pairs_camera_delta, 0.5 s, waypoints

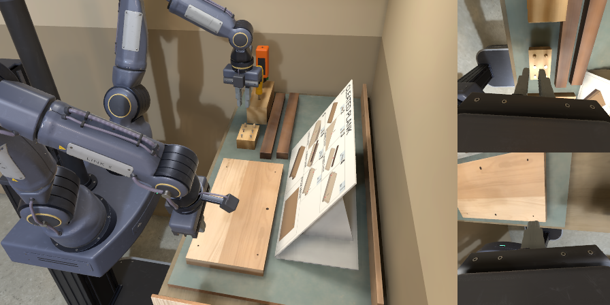R -62 156 837, 13 56 82, -20 82 -53, 0. L 48 -159 1262, 5 79 61, 94 17 -30, 16. Base. Camera 798, -6 -79 -61

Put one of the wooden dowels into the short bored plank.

R: position x=+0 y=+0 z=+0 rotation rx=-0.1 ry=+0.0 rz=+0.0 grip=+1 | L: position x=+6 y=+31 z=+32 rotation rx=-0.4 ry=-5.3 rz=-4.1 | base forward=+0 left=+0 turn_left=+0.0
